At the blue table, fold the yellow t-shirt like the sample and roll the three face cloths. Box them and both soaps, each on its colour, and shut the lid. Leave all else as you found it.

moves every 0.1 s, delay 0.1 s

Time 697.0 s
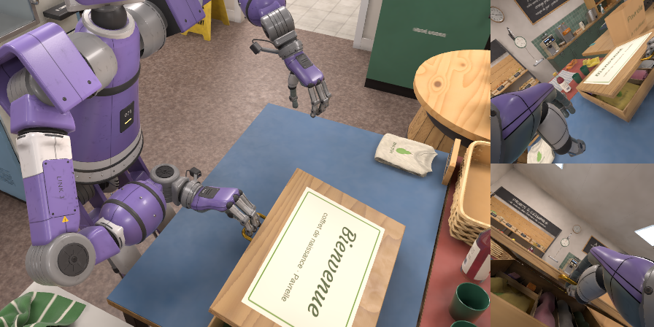C542 R501688410569564466558424472000t514546622i521553625m504552624r488553621e414665369 L535663488509599490434514573052t515487625i521420625m504419625r488419622e484605578

R497516502499500498500r500499500
R498512501i499489495r500498500
R499506501
hold
Rr501498499
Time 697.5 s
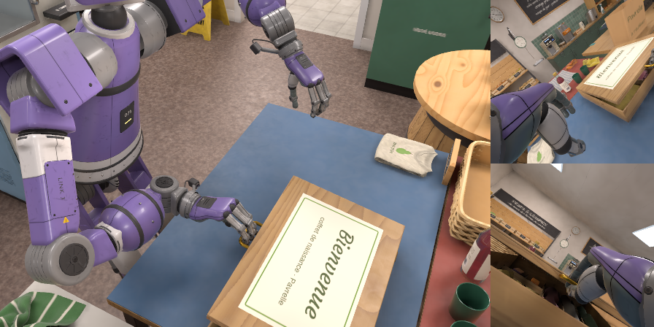C542 R500695410570562466556422473000t514546622i521553625m504552624r487551621e413668371 L535663488509599490434514573052t515487625i521420625m504419625r488419622e484605578

hold
R500500500
R499505500500500499500
R499510500
R498512501499500499500
R499511501499501498500e503503504
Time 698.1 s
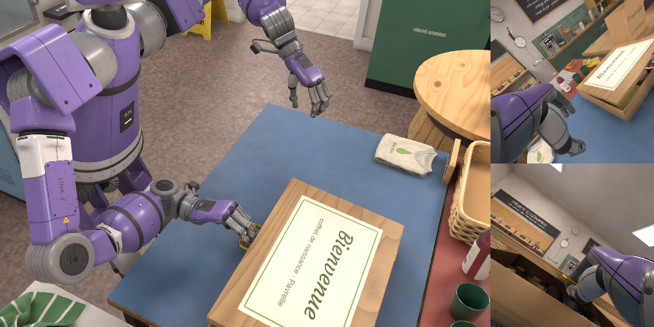C542 R500699411571561466555421473000t514546622i521553625m504552624r488550621e412669372 L535663488509599490434514573052t515487625i521420625m504419625r488419622e484605578

R499510501
R499509501499500499500
R499508500499500499500
R499507500
R500506500
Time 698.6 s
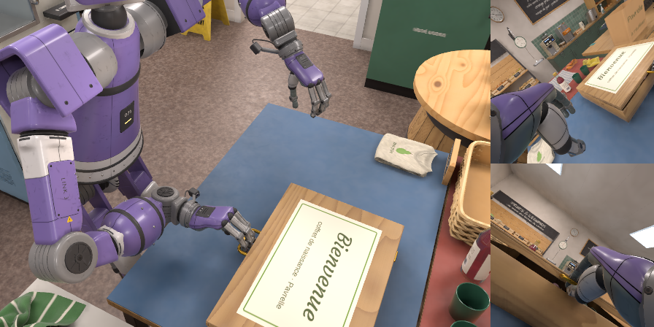C542 R500703411572559464553419474000t514546622i521553625m504552624r488550621e413670374 L535663488509599490434514573052t515487625i521420625m504419625r488419622e484605578

R500506500
R500504500
R500503500
hold
hold
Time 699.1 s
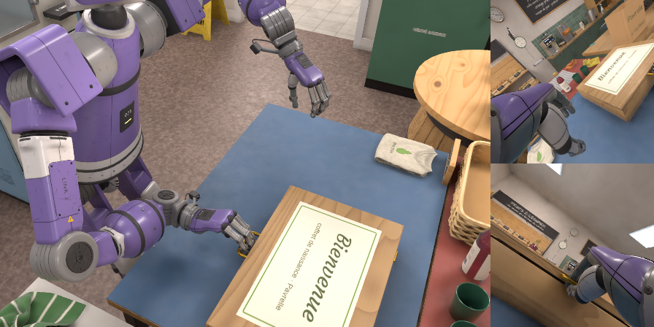C542 R500705411572559464553419474000t514546622i521553625m504552624r488550620e413671375 L535663488509599490434514573052t515487625i521420625m504419625r488419622e484605578

hold
R500501500
R500503500
Rt502509496i500492497m500499499r499501500
Rt501498500i500499499m500503500r499506501
R499500500t501490502i500505500m500507501r499509501
Rt501490503i500505501m500506502
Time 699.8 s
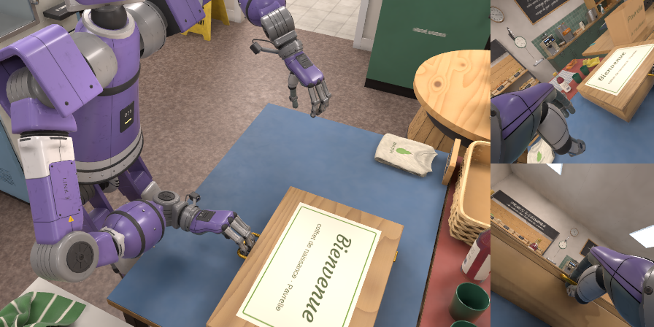C542 R500706411572559464553419474000t515544622i521554625m504553623r487554621e413671375 L535663488509599490434514573052t515487625i521420625m504419625r488419622e484605578

R499500500i500504501m500506502
Rt500495501i500504501m500506502r500503500
R500500500t500497500i500503500m499506501r500503500
R500500501i500502500r500501500
R500499501t500496500i500504500m499507501r500503500
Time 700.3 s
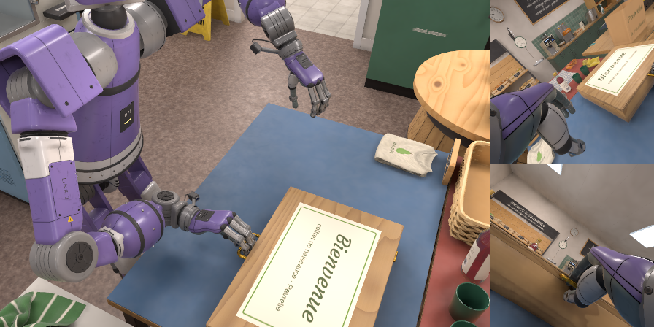C542 R499706411572559464553419474012t515534625i521560625m504560625r487561621e412671375 L535663488509599490434514573052t515487625i521420625m504419625r488419622e484605578

R499499500t500498500i500502500m500506501r500502500
R498499500t500496500i500504500m500508501r500504500
R498499501t500498500i500502500
R497497502t500497500i500503500m500507501r500503500
R496495502501500501500t500498500m500506501
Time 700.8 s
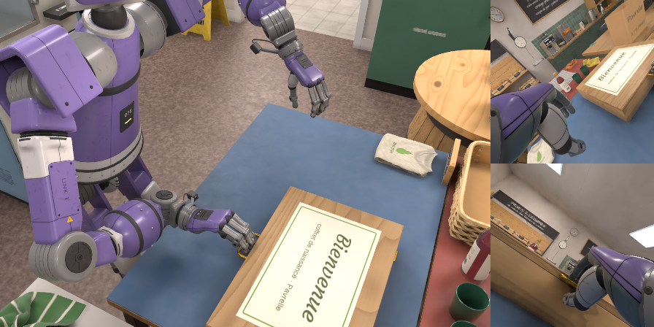C542 R498706411572559464553419474021t515529625i521564625m504566625r487565621e412671375 L535663488509599490434514573052t515487625i521420625m504419625r488419622e484605578

R494494502t500497500i500503500m500505500r500503500
R493493503t500497500m500499500
R491491503t500496500i500503500m500498499r500503500
R490490502i500503500r500503500
R488488501500498500500t500496500i500504500m500501500r500504500
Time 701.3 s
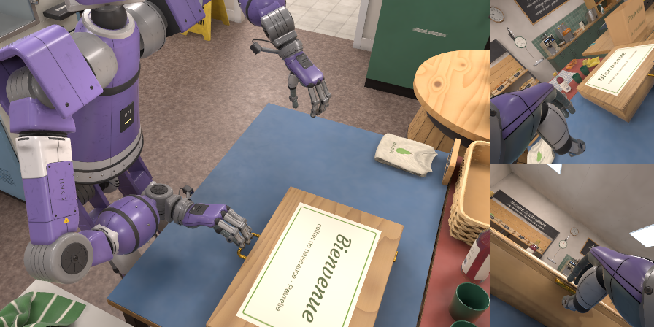C542 R494702413572560465554420473030t515525625i521569625m504570625r487569621e409670374 L535663488509599490434514573052t515487625i521420625m504419625r488419622e484605578

R487487499499497499500t500498500i500502500r500502500e492491489
R484486495499496498500t500496500i500504500m500504500r500503500e490487485
R482485491499496498500t500498500i500502500m500502500
R481485489499496498500t500495500i500504500m500504500r501504500
R481485489499496498500t500498500i500501500m500502500r501502500
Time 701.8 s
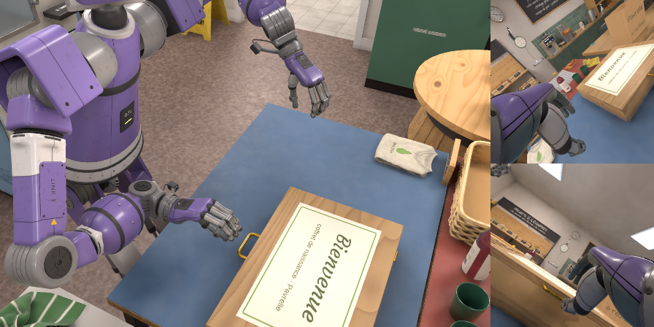C542 R487696411574559468554419477038t515521625i521573625m504573625r487574622e404665368 L535663488509599490434514573052t515487625i521420625m504419625r488419622e484605578

R482486489499496498500t500496500i500503500m500504500r500504500
R483487489500496498500t500498500m500502500r500502500
R483488488500496498500t500496500i500504500m500503500r500503500
R484489488499496498500t501498500i500502500
R484489487499496497500t501497500i500503500m500503500r500503500
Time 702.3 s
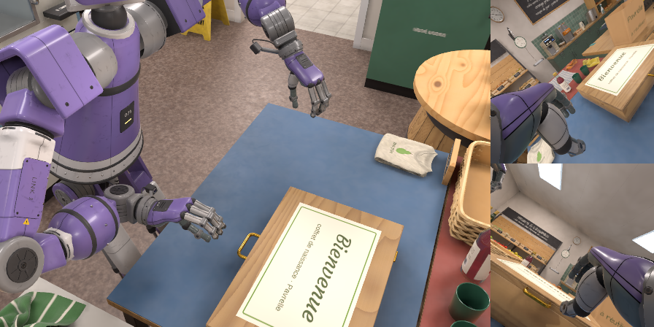C542 R478688404579556473553417482048t514516625i521578625m504578625r488578621e393653359 L535663488509599490434514573052t515487625i521420625m504419625r488419622e484605578

R485490488499496497500
R490494492
hold
hold
hold
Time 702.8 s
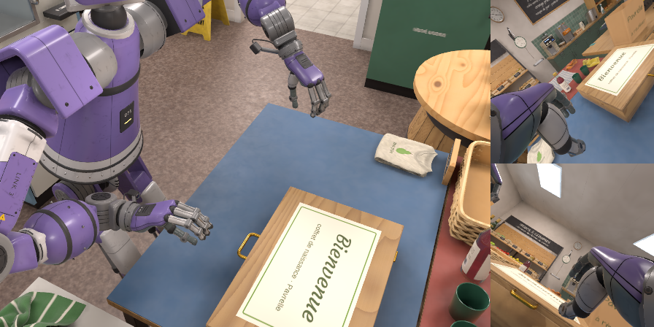C542 R473684401581553476551415485052t515514625i521580625m504580625r488581621e388647356 L535663488509599490434514573052t515487625i521420625m504419625r488419622e484605578

hold
hold
hold
hold
hold
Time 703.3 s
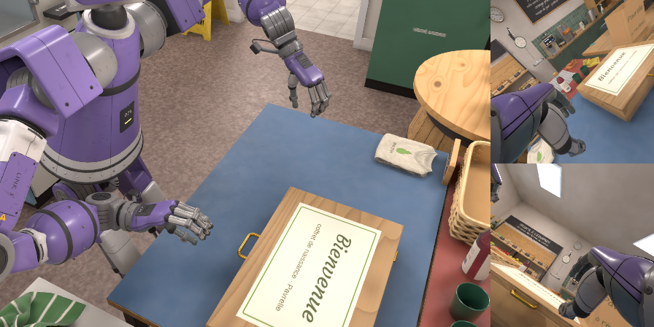C542 R473684401581553476551415485052t515514625i521580625m504580625r488581621e388647356 L535663488509599490434514573052t515487625i521420625m504419625r488419622e484605578

hold
hold
hold
hold
hold
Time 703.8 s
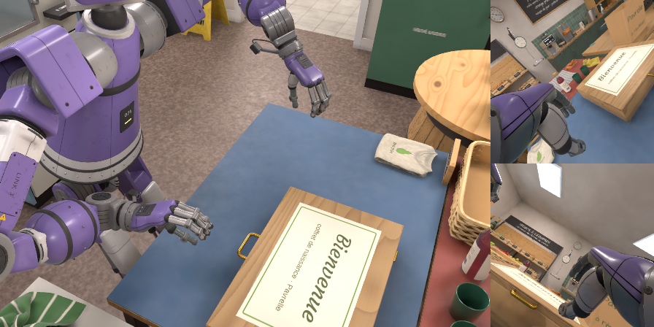C542 R473684401581553476551415485052t515514625i521580625m504580625r488581621e388647356 L535663488509599490434514573052t515487625i521420625m504419625r488419622e484605578

done
